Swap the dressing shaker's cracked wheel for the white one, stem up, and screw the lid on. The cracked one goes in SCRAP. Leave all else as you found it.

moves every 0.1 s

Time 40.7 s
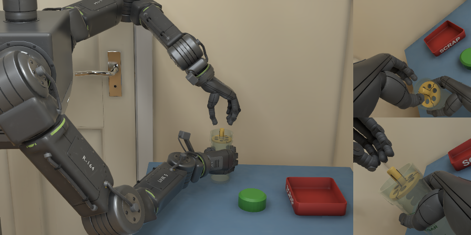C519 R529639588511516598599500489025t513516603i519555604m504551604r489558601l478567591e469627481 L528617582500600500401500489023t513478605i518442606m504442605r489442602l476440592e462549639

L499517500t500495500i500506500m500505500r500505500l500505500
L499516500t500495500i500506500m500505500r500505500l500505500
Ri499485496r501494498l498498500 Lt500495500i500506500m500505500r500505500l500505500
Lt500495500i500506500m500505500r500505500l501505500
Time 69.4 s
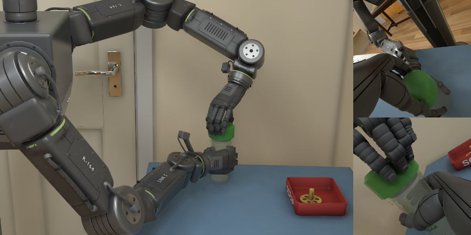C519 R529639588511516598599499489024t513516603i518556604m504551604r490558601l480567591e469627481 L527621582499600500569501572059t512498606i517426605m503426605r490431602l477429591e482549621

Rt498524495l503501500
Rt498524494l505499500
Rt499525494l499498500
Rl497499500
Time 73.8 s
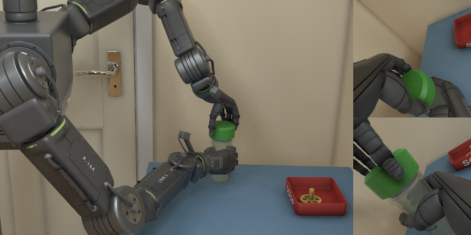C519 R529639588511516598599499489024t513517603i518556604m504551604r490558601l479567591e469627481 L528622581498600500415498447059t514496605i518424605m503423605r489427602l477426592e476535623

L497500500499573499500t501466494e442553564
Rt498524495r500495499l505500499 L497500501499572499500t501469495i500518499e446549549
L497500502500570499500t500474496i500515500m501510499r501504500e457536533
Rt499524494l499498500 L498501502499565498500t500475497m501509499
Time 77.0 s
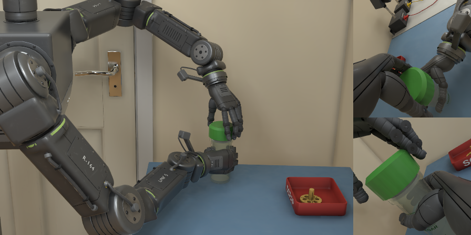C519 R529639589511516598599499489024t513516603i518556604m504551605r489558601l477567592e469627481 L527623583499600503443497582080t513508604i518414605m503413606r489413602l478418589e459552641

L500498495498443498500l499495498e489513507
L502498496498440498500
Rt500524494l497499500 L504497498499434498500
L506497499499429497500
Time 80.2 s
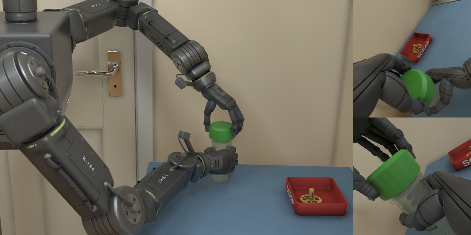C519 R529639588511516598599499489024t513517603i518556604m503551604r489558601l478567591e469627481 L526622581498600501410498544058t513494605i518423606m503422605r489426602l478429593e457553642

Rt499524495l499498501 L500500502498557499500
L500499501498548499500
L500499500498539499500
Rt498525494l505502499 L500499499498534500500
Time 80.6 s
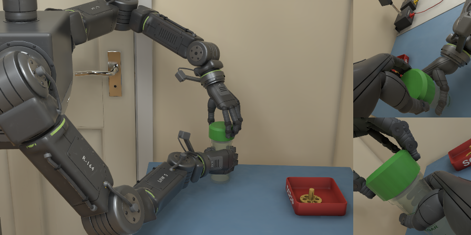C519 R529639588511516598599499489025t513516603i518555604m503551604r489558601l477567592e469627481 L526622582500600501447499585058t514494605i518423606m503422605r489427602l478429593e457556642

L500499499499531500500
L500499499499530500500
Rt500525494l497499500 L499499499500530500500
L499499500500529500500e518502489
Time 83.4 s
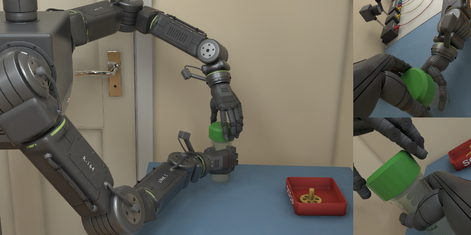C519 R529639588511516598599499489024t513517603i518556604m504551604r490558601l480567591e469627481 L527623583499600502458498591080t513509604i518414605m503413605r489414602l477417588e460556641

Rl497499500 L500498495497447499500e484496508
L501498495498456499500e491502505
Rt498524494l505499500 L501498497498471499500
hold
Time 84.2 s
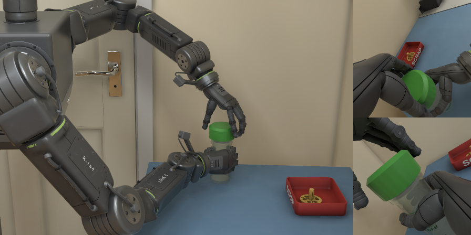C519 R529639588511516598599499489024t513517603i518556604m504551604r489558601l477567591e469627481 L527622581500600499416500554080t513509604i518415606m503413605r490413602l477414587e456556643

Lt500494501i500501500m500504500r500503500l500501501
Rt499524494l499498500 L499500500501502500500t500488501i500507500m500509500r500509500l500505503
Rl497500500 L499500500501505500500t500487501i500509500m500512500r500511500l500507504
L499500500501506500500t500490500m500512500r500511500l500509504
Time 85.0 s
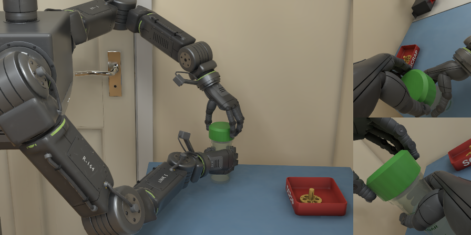C519 R529639588511516598599499489024t513517603i518556604m504551604r490558601l479567592e469627481 L527622582500600500423500564060t514497605i518424606m503423605r490427602l476425591e456556643

L499499500500526500500i499515500m500509499r500501500
Rl499498500 L500499499500528500500t500466494i499519499m501513499r500504500l501502500
Rt498524494l505499499 L500499499500529500500
L500499499500530500500r500504500
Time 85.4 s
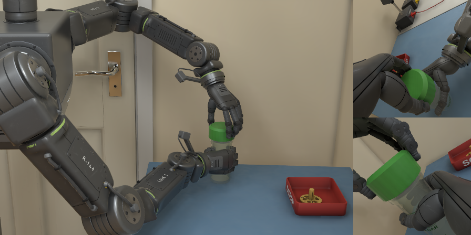C519 R529639588511516598599499489024t513517603i518556604m504551604r489558601l477567591e469627481 L527622582500600501442499581058t515495605i517423606m503423605r490427602l477425591e457557642

L499499500500531500500t498466493
Rt499524494l497497501 L499499500500531500500e515505492
L499499500499531500500
L499499499499531500500t495467493i501519499r501504499
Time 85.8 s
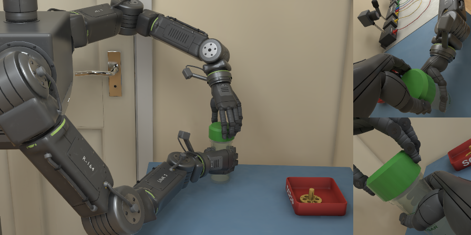C519 R529639588511516598599499489024t513517603i518555604m504551604r489558601l477566592e469627481 L527622582500600501475499597058t517494605i517423606m502423605r489428602l477426591e461559640

Rt498524494l506500499 L499499499500529500500
L499499499500524500500
R499499499500500500500 L499499499500500500500t491467493i501520499r501501500
Rt498524494l497498501 Lt488467493
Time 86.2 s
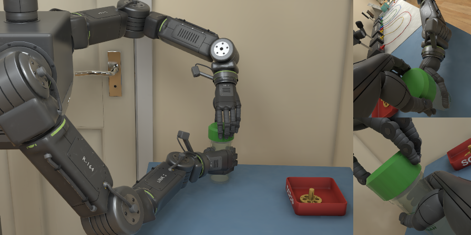C519 R529639588513516598599500487023t514517603i517555604m504550604r490557600l480567591e468627482 L527622582500600500497500600058t520494605i516423605m502423605r489429602l477426591e465561638

hold
Rt498523494i500486496m500498499l503501500 Lt488467493r501504500
hold
Rt498522495i500487497m500498500 Lt492468494i501519500
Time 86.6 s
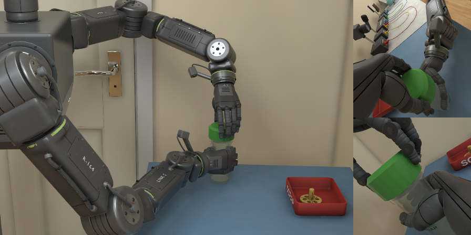C519 R529639589513516598599500487022t513518603i517555604m504550604r489557600l479568591e468627482 L527622582500600500489500599058t516494605i517423606m502423605r489428602l477426591e464560639

R499500499t498510499i500494499m500499500r500498500l501499500 L500500499500499500500t495485499i501509501m501506500r501502500
R499502499t500499500i499500500m500500499r499500500l499499500e504498499 L499499499500496500500t501500500i500499500m500499500r500499500
Rt500499500i499500500m500501500r500501500l500501500 L499499499500495500500t500501500l500499500
Rt500499500i500501500m500502500r500502500l500502500 Lt500501500i499498500m500498500r500498500l500498500
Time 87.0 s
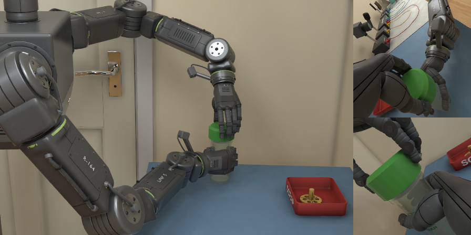C519 R529639589512516598599500488027t514514603i517557604m504551604r489558601l478568592e469627481 L527622582500600500486500599062t517496605i518421606m502422605r489427602l477426591e463560639

R499501498t499500500i500501500m500503500r500502500l500503500 L499497500t499501500i500498500m500498500r500497500l500498500
Rt499499500i500502500m500504500r500503500e504498497 L499493500t500502500i500497500m500497500r500496500
R499499496t499491501i500511501m500514501r500507501l500507500 L499484499t498510499i500494500m500492500r500490500l500490496
R499499494t498483501i500520501m500519502r500513501l500510498 L499474498t498513498i500494499m501491500r500488500l500489495
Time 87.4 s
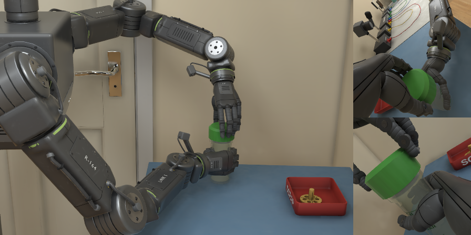C519 R529640588512516598599499488036t514511603i517562605m504557604r489562601l478572592e470627481 L527621583500600500484500599070t516500605i517417606m502417605r489421602l477422590e462560640

R498498492t499480500i501522500m500522501r500517502l500511497e497502495 L498463497t497511498i500494499l499490495e497485501
R498497491t500483499i501517500m500520501r500518500l499510495e494504494 L495454496r500494500e495482501
R497497487t500491499m500518500r500515500l499507496e492505491 L492452495e494482502
R496496481i500506499l499506497e491507485 L489455494t499500500r500498500e492485503
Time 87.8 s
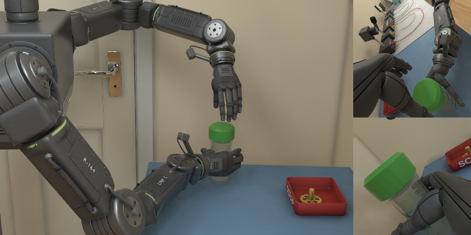C519 R528640586512516598599499488080t513491604i518585605m504581606r489581603l477583588e469628478 L526610582500600500484500599080t513511603i517411604m503411605r489411602l476413586e461555640

R496494470m500506499r500506500 L488464494
R494492457r500504500 L489475494
R494491447 L492484495
R493490442
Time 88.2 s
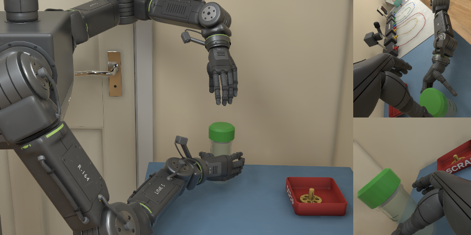C519 R527638576512517598599499488081t512490603i518589604m504590605r489590602l476588586e467629467 L523599580500600500484500599080t513511603i517411604m503411605r489410602l476412586e458552641

R493491448e489500452
R494493459e490499463
R495495474
R497497486
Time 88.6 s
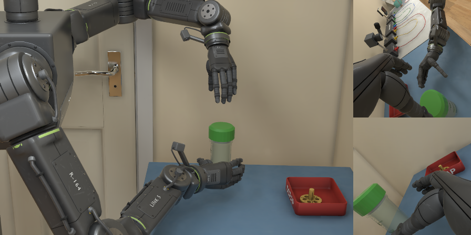C519 R525635560512517598599499488081t512490603i518589604m504590605r489590602l476588586e464629453 L522597580500600500484500599080t513511603i517411604m503411605r489410602l476412586e458552641

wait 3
R499499499
hold
hold
L498499498
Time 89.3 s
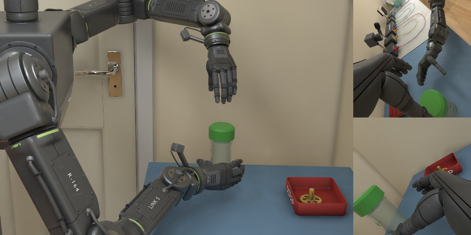C519 R525635559512516598599499488081t512490603i518589604m504590605r489590602l476588586e464629452 L522597580500600500484500599080t513511603i517411604m503411605r489410602l476412586e458552641

L498499497
hold
hold
hold
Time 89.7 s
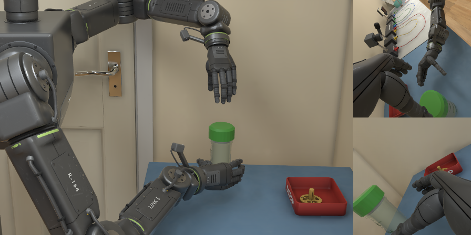C519 R525635559512516598599499488081t512490603i518589604m504590605r489590602l476588586e464629452 L522597580500600500484500599080t513511603i517411604m503411605r489410602l476412586e458552641

hold
hold
hold
hold
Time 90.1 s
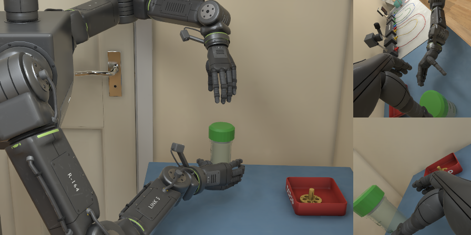C519 R525635559512516598599499488081t512490603i518589604m504590605r489590602l476588586e464629452 L522597580500600500484500599080t513511603i517411604m503411605r489410602l476412586e458552641

hold
hold
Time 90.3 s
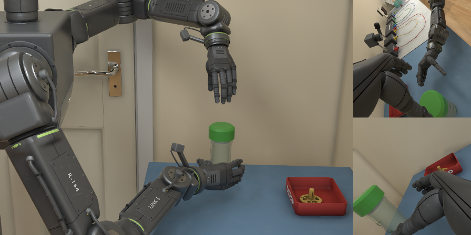C519 R525635559512516598599499488081t512490603i518589604m504590605r489590602l476588586e464629452 L522597580500600500484500599080t513511603i517411604m503411605r489410602l476412586e458552641

hold
hold
hold
hold
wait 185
done
